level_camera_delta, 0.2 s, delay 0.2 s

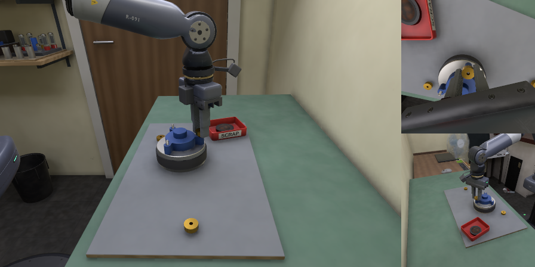R -6 272 544, 1 100 0, 54 0 -84, 24. Camera 365, -1 46 89, 100 3 0

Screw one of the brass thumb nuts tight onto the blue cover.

R500500500500511500515
